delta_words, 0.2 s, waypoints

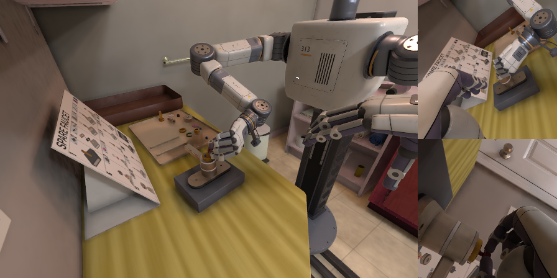R -25 328 449, -97 18 -14, 14 0 -99, 0, tips 18 35 106, 19 56 108, 6 45 62, -10 42 56, -22 41 51. L 210 197 237, -22 95 22, 68 31 -67, 96, tips 15 12 123, 21 -106 124, 4 -106 125, -13 -107 122, -28 -104 102. Base. Camera 1314, -3 54 84, 100 6 0

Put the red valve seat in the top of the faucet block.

R down 3t501504498i501496498m500500500r500500500l500500500 L right 0
